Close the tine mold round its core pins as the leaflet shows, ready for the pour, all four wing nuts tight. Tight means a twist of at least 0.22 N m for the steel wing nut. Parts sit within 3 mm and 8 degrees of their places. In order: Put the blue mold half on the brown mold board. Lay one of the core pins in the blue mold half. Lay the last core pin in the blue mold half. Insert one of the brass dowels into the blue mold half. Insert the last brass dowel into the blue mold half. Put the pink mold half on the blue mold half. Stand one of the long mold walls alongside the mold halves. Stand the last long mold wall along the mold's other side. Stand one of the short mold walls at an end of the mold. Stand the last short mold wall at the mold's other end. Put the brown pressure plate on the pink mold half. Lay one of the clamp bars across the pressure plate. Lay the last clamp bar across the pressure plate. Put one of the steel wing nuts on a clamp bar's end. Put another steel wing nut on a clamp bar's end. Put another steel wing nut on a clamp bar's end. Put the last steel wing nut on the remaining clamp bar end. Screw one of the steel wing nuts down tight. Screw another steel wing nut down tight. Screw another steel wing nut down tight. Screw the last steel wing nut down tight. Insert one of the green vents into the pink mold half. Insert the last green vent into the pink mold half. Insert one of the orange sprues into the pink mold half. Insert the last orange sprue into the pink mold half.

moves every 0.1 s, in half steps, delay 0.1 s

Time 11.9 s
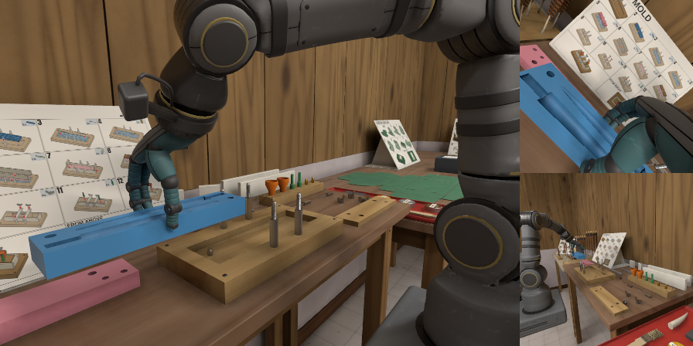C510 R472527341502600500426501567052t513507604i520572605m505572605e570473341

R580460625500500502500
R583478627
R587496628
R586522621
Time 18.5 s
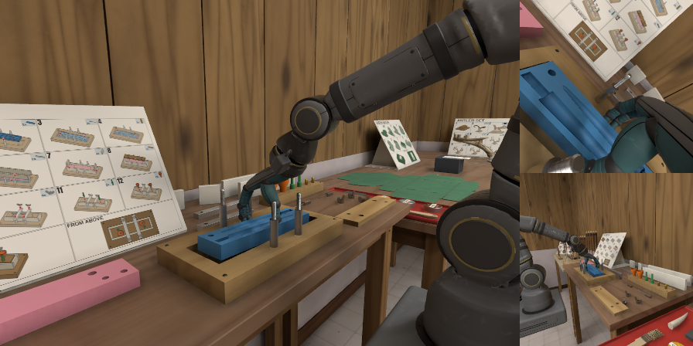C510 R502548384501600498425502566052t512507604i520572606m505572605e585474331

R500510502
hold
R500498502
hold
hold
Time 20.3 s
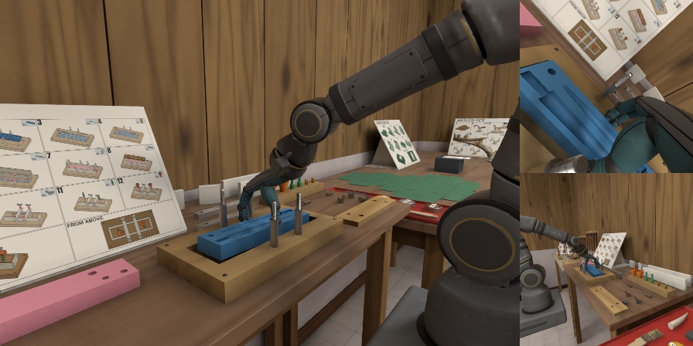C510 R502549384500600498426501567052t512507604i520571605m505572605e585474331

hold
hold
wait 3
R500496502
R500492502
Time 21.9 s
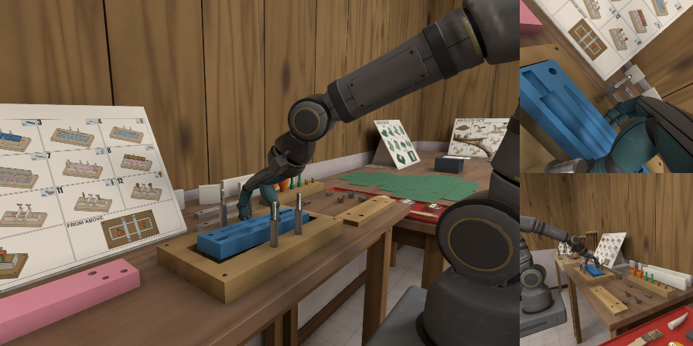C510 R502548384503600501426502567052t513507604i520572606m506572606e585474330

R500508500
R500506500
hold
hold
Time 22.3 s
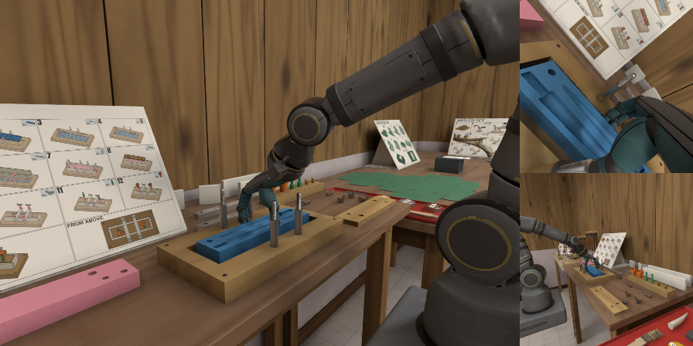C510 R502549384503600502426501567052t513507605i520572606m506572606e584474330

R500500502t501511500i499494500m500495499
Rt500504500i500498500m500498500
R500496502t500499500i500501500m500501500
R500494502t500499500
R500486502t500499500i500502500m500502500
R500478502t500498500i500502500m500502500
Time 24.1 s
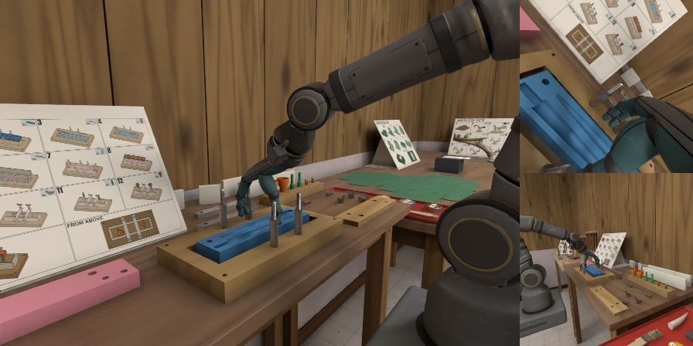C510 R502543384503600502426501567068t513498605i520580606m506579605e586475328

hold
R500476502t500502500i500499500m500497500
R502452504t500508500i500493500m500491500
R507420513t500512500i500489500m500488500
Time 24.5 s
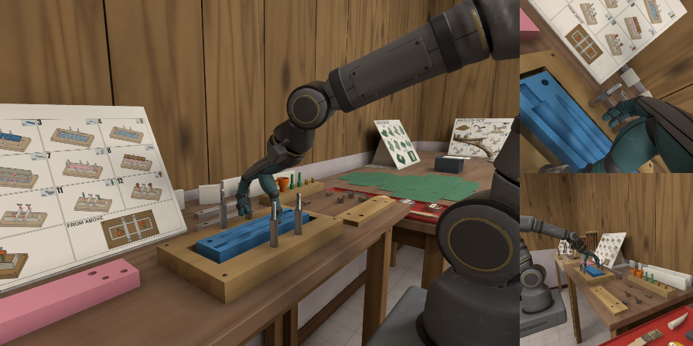C510 R501542384503600502426501567066t513500605i520579606m506578605e586475328

R515404526t500511500i500490500m500488500
R529410547t500511500i500490500m500488500
R543432569t500510500i500489500m500488500
R556464596t499510500i500489500m500495500
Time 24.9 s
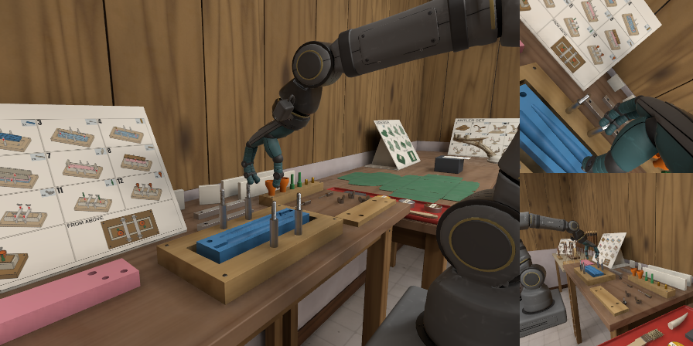C510 R505527389503600502426501567038t513513605i520565606m506562605e589476328

R562486617t500505500i500493500m500496500
R565498629t500504500
R562500635500500502500t500502499i500497499
R558502639498500504500t500508498i499496499m500496499
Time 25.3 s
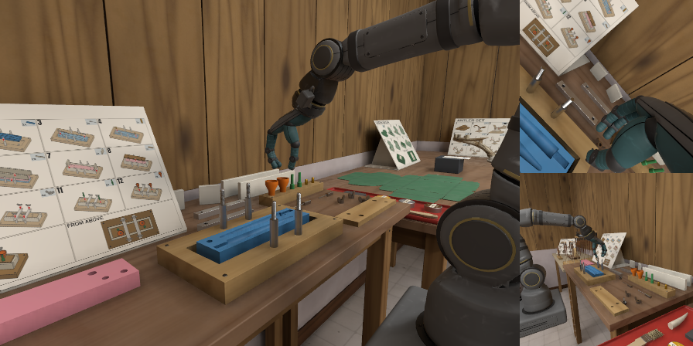C510 R515523409503600502426501567024t513520605i520557606m506557605e587474333

R556506640497500506500t500501500i499500500m500499500
R554520638i500501500
R555536634
R552558624t500499500m500501500
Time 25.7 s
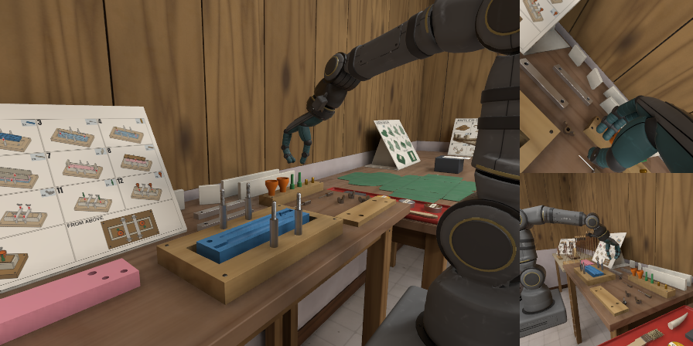C510 R525525433500600499425500567020t513523604i520555605m506555605e580472345

R547576609
R534590580
R523596549
R510586523
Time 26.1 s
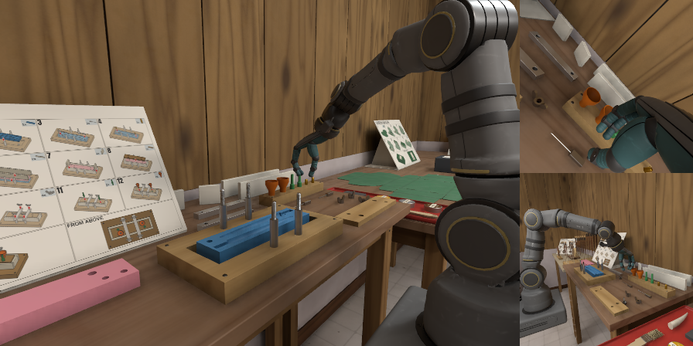C510 R533538451500600500425500567021t513522604i520556605m506556605e570474360

R503570508
R500542502
R500520500
hold
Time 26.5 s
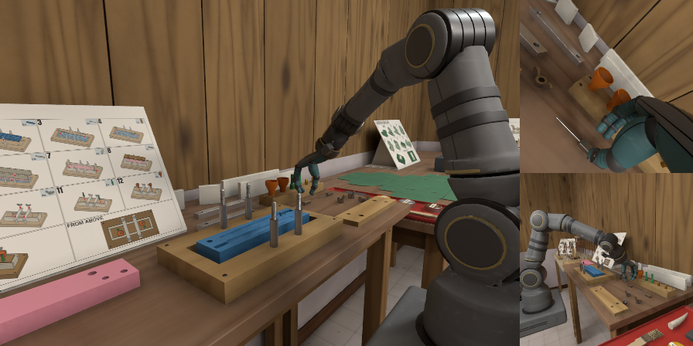C510 R533550452500600500426500567021t513522604i520556605m506556605e568476365

hold
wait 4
R498498498
hold
hold
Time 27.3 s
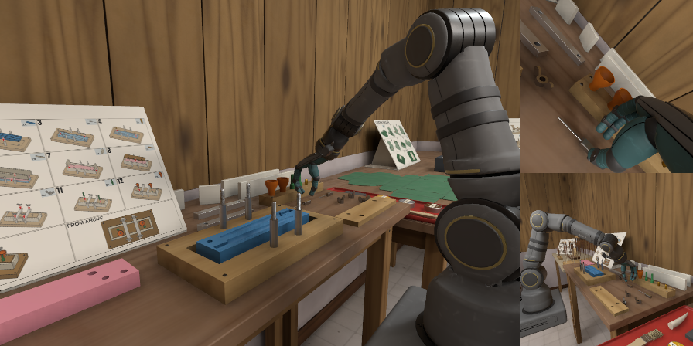C510 R533550452500600500426500567021t513522604i520556605m506556605e568476365

hold
R500514502
R500526502
R500534502
R500532500
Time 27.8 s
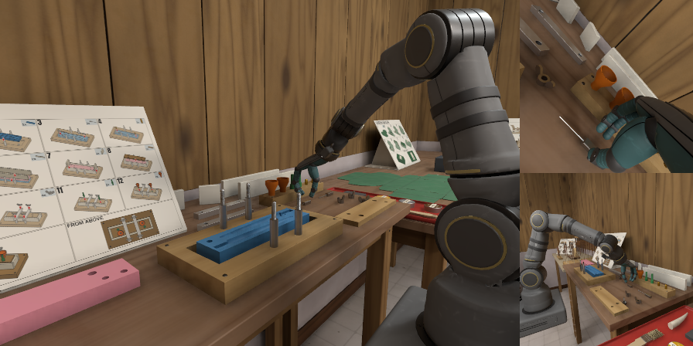C510 R533552452500600500426500567021t513522604i520556605m506556605e567476365

R502522500
hold
hold
hold
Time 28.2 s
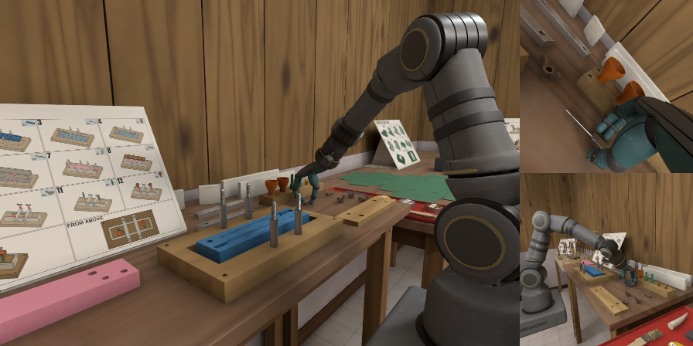C510 R533556452500600500426500567021t513522604i520556605m506556605e567476367

Rt500502500i500498500m500498500
Rt500505500i500496500m500495500
Ri500496500
Rt500504500i500496500m500495500
Rt500504500i500495500m500495500
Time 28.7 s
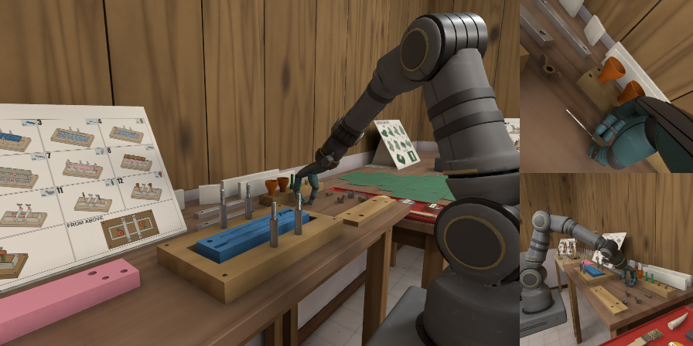C510 R533556452500600500426500567013t513526604i520552605m506552605e567476367

Rt500504500i500495500m500495500
Rt500504500i500495500m500495500
Rt500502499i500499499m500499499
Rt500506498i499498499m499498498
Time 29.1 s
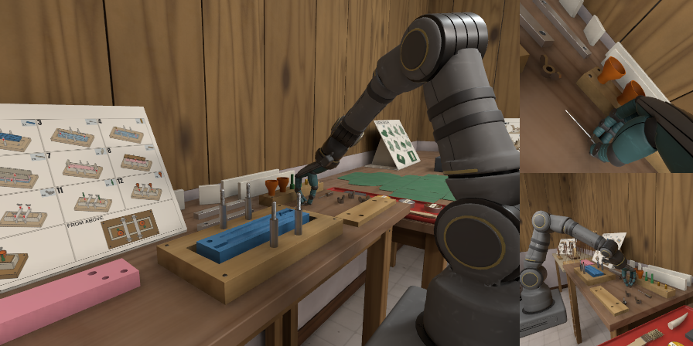C510 R533556452500600500426500567007t513528605i520548606m506547606e567476367

Rt501511496i499497498m499496497
R498498500i499496498
R498482500i499495498m500495498
R497464494
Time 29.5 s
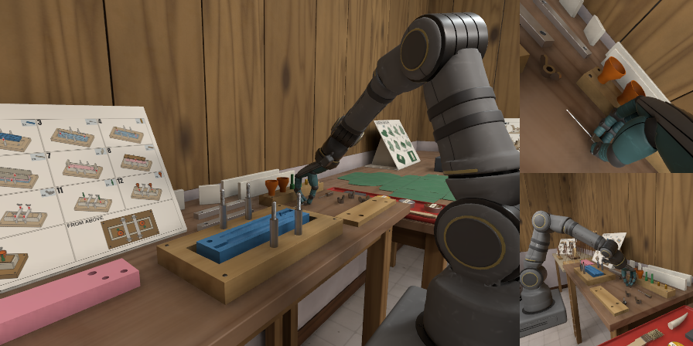C510 R533556452500600500426500567005t513530604i520548605m505547605e567476367

R489448473t501507498
R479442448i500499500m500499500
R469448414t500503499i500498500
R469460412t499497503i501499502m500499502
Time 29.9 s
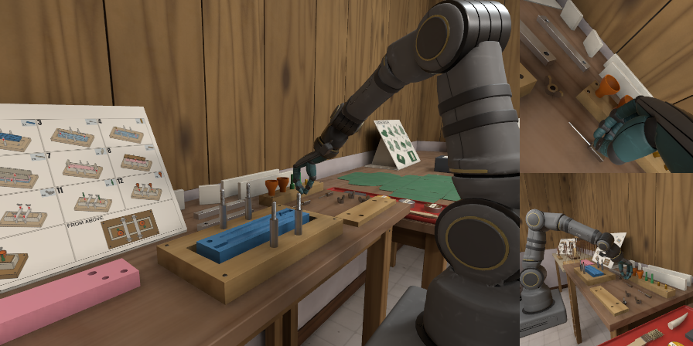C510 R531547446500600501426500567000t514536602i519545604m505544603e569474361

R480478442t499498502m500498501
R492492477498502500500t499500502i500497500m500498501
Rt500501500i499498499m500499500
Rt500505498i499496499m500498499
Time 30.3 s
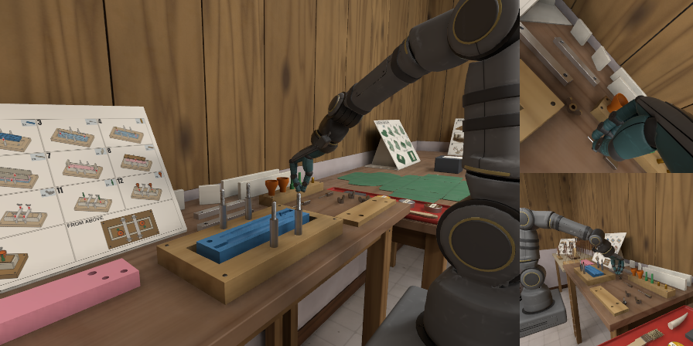C510 R528543436500600500426500567000t513534605i520543605m505543605e575472351

Rt501509497i499495499m500496498
R502500504t500505498i499497499m500498499
R506502517t500499500i500503500m500503500
R513504533t500491500i500509500m500510500
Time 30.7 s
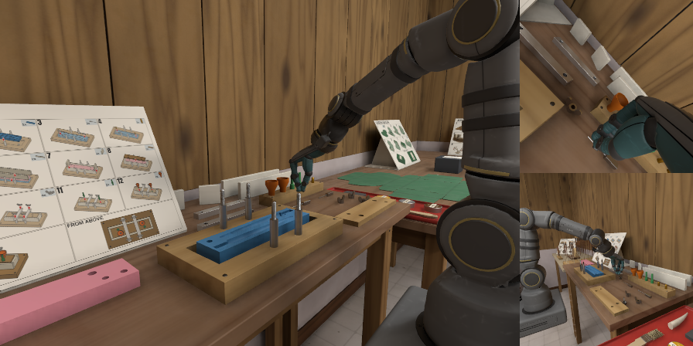C510 R528543437500600500426500568000t513535604i520541605m506542605e575472352

R518504556500502500500t500488500i501514500m500512500
R523506569500504500500i500512500m500511500
R523512571
R518520558
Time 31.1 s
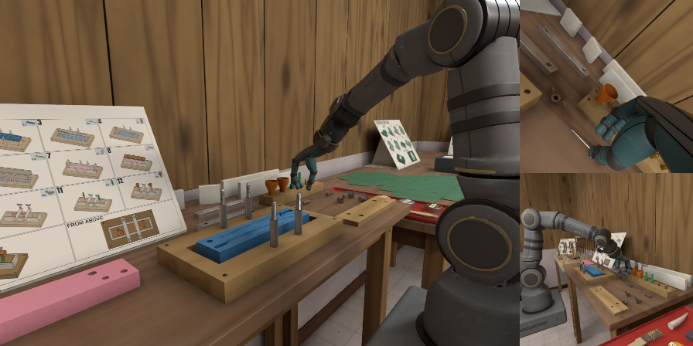C510 R531544446500600500427500568017t513524604i520554606m506555605e571473357

R510528537i500501499
R504532519
R501522506
hold
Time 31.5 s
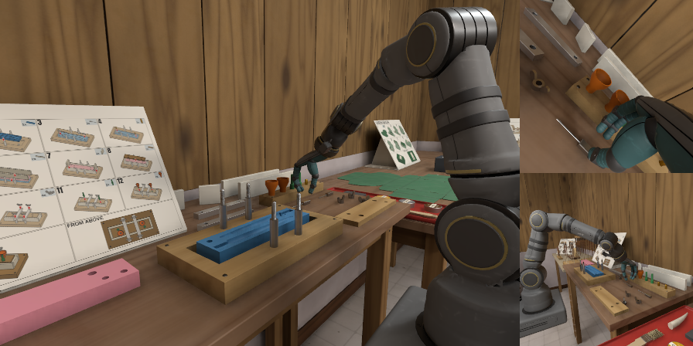C510 R533549452500600500427500569020t513523604i520556605m506556605e568475364

R500502500
hold
hold
R500512500
R500526500
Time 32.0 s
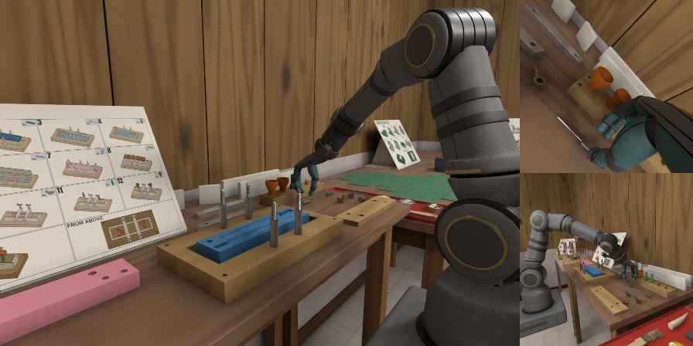C510 R533550452500600500427500569021t513523604i520556605m506556605e567476365

R500534500
R500534500
R500522502
hold
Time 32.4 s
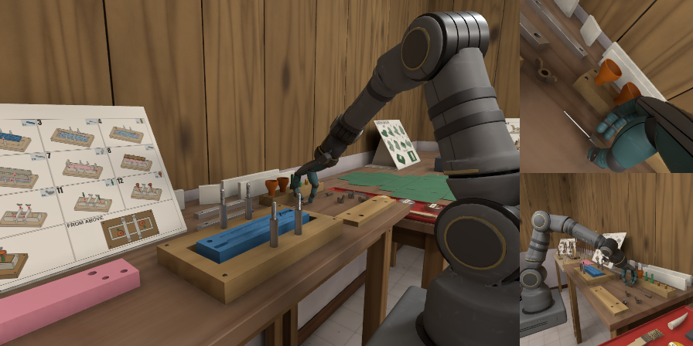C510 R533555452500600500427500569021t513523604i520556605m506556605e567476366

hold
hold
R500500500
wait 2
Rt500504500i500497500m500496500
hold
Rt500504500i500496500m500496500
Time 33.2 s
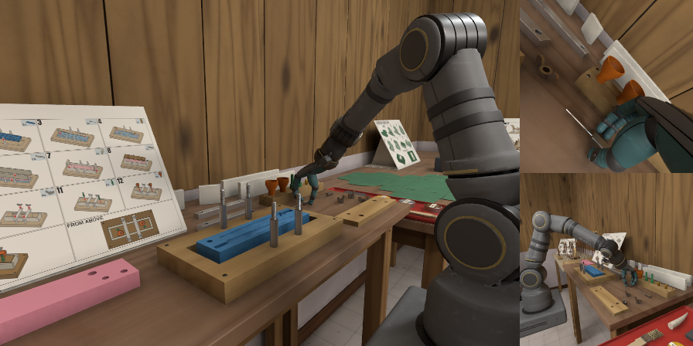C510 R533556452500600500427500569019t513524604i520555605m506556605e566476367

Rt500504500i500496500m500496500
Ri500496500m500496500
Rt500503500i500496500m500495500
Rt500504500i500496500m500495500
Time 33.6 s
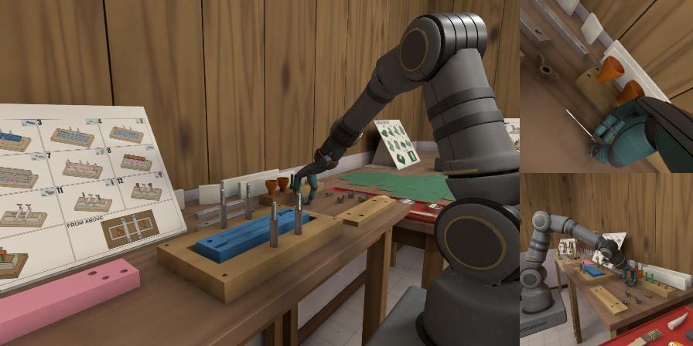C510 R533556452500600500427500569009t513528604i520550605m506550605e566476367

Rt499500500i500501500m499500500
Rt500504499i500499500m499499499
Rt501509497i499497499m500497498
Rt501511496i499495498m500495497
hold
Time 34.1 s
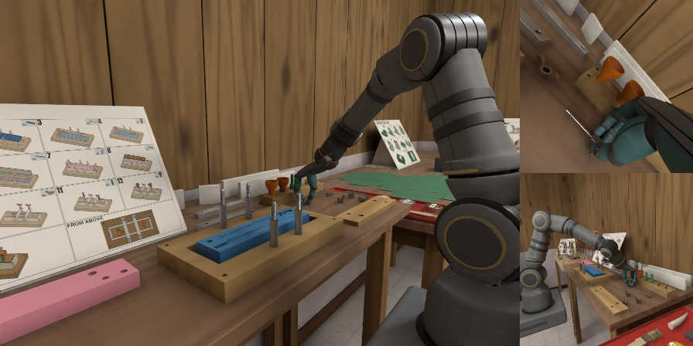C510 R533556452500600500427500569007t513530604i520549605m505549605e566476367

R498492500t501510497i499494498m499494498
R498474500
R493454487m500495498
R488440465
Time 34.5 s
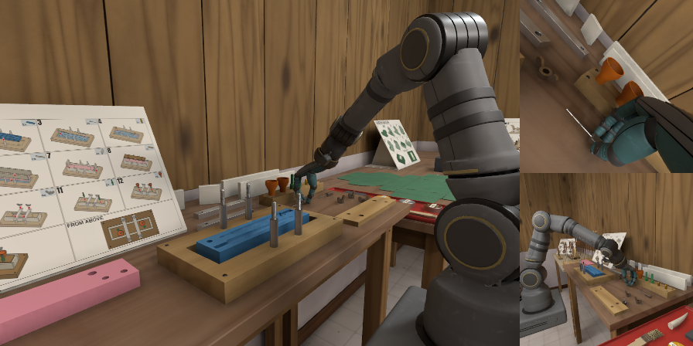C510 R533555452500600500427500569005t513530604i520548605m505548605e567476366

R477438435
R467444408m500498500
R459450391t499495502i501502501m500501502
R462462402t499498502i501499501m500498502
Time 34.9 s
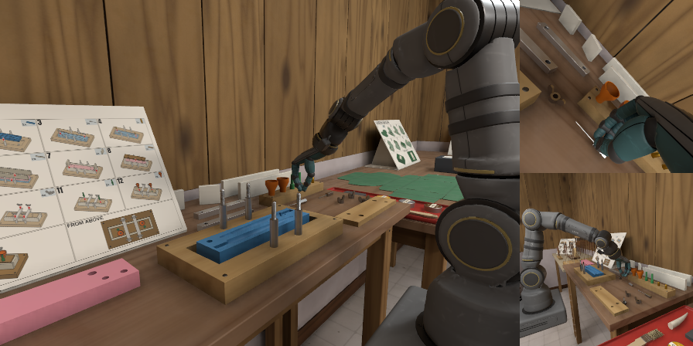C510 R529545443500600500427500569000t513537602i519545604m505544603e572473356

R476476439t499500502
Rt500503500i500496500
R498498498498498500500i500499500m500498499
Rt501507497i499497499m500495498
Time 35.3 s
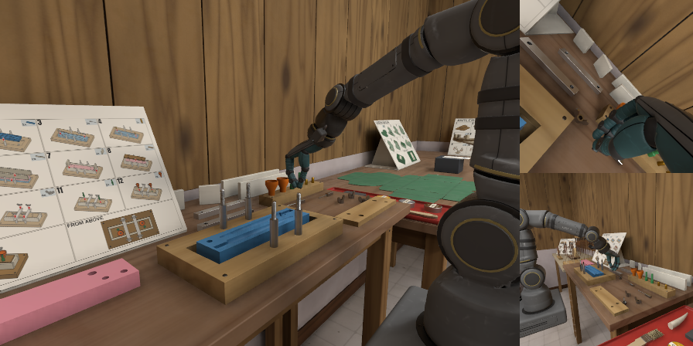C510 R525540430500600501428500569000t513535605i520544605m505543606e579472346

Rt500504499i499499500m500497499
hold
R501498506t500503499
R504492522t500499500i500502500m500502500
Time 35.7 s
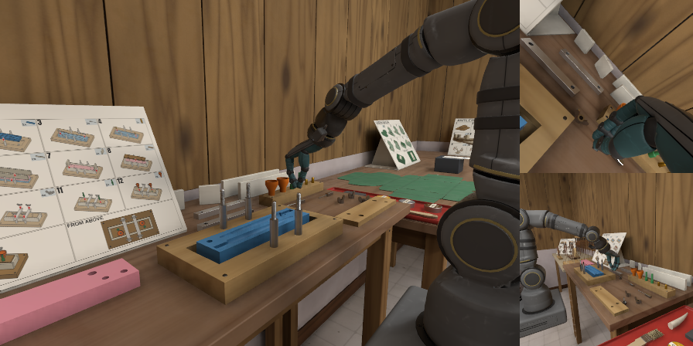C510 R525540430500600500427500568000t513536604i520544606m506542606e579472347

R509490547504502500500t500492500i501510501m500509500
R516494578512506503500t500489500m500512500
R524508601516510504500i500508500
R527532607514508503500
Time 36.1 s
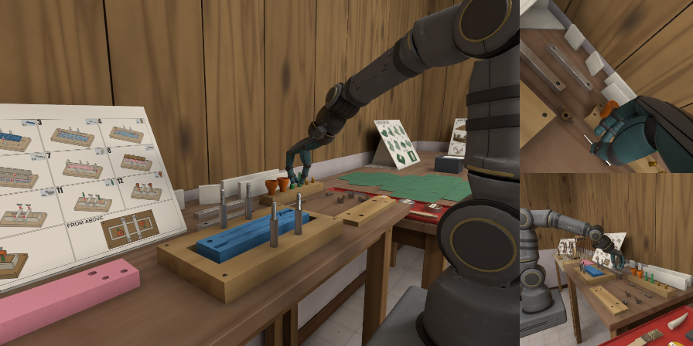C510 R526538439499600503428497570011t513528604i520552606m506552606e576472350

R524554595i500502499
R516564564504502500500
R509556533
R503536512
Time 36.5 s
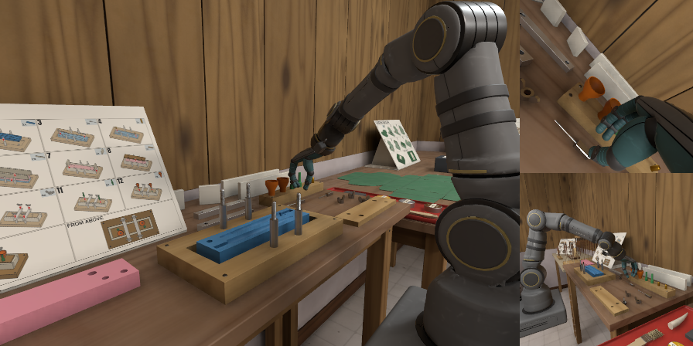C510 R530547454498600508430493571017t513524604i520555605m506555606e568475361

hold
hold
hold
hold
R498512500
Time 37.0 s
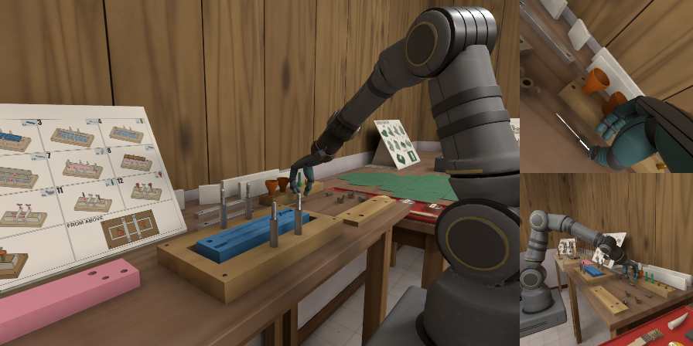C510 R530550455498600508430493572018t513524604i520555605m506555606e567475364

R498524500
R500534500
R502532500
R502522500
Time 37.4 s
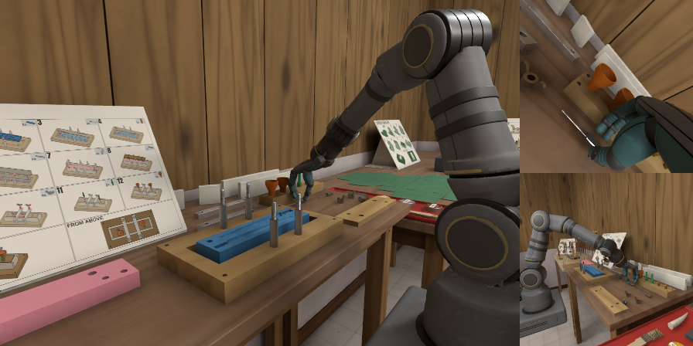C510 R530554455498600508430493571018t513524604i520555605m506555606e567476365

hold
hold
hold
Rt500505500i500495500m500494500
hold
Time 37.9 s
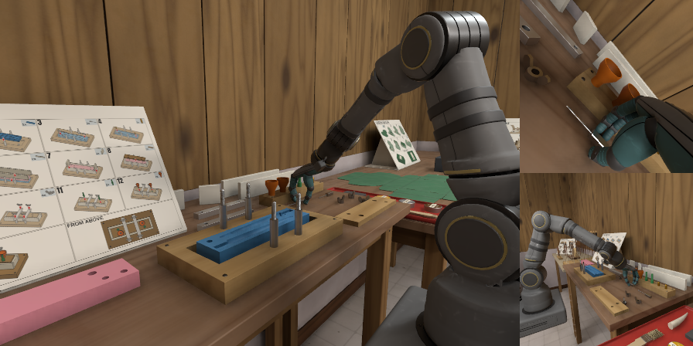C510 R530556455498600508431493572017t513525604i520555605m506554606e566476366

Rt500505500i500495500m500494500
Rt500505500i500495500m500494500
Rt500500499i500495500m500494500
Rt500503499i499499499m499498498
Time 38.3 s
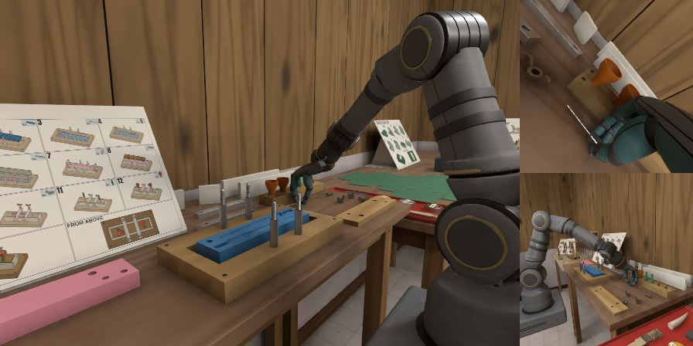C510 R530556455498600508430493572007t513528605i521549606m506547606e566476366

Rt501507498i499498499m499497498
Rt501513496i499497498m499496497
hold
Ri499495498m500495497
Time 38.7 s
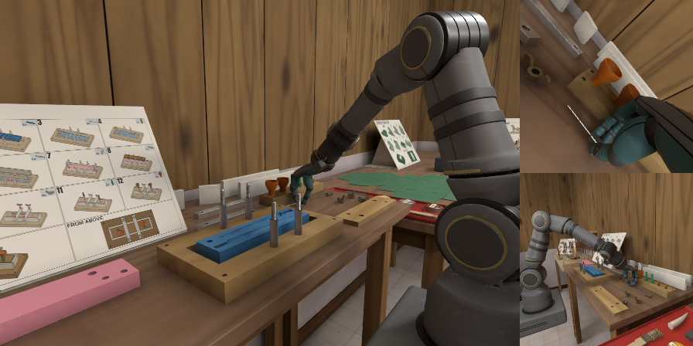C510 R530556455498600508430493572006t513529604i520549605m505547606e566476366

Rm500494497
hold
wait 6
R498482498
R497462492
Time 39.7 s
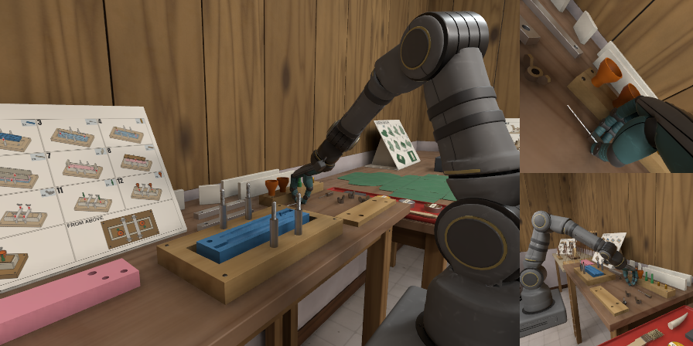C510 R530556455498600508430493572006t513529604i520549605m506547605e566476366

R491438471
R483428446500498500500
R476428417500494500500
R468436396498490500500
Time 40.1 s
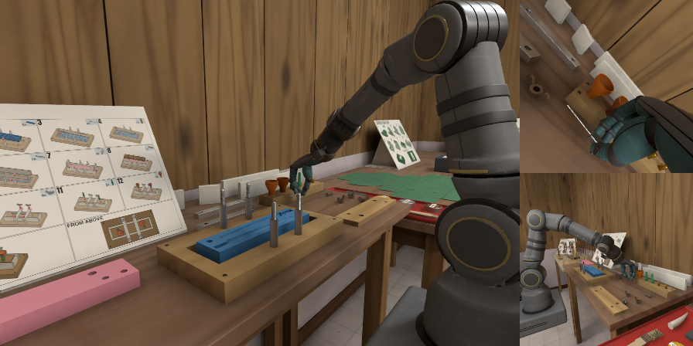C510 R529548450498600508430493571006t513529604i520548605m506547605e569474360

R464452384498488500500
R460466377498486500500
R459480375500484500500
R461492373498484500500
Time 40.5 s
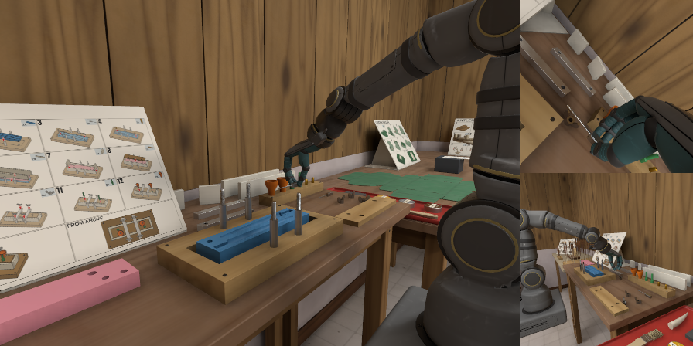C510 R523538431497600508426493567006t513529604i520548605m506547605e580472345

R466508382498486500500
R470522396498490500500
R479536427
R488540459
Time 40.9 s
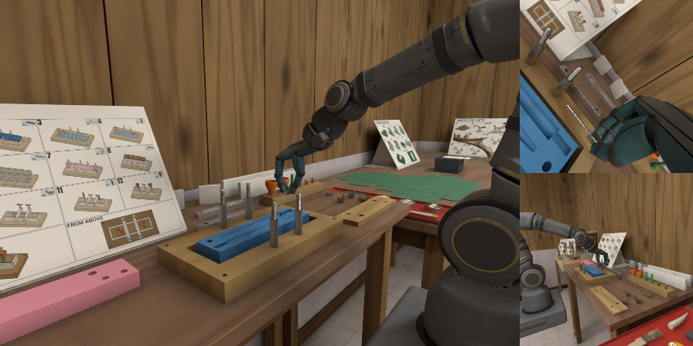C510 R517539410497600508421492560006t513529604i520548605m506547605e589474334

R494532483498498500500
hold
hold
hold
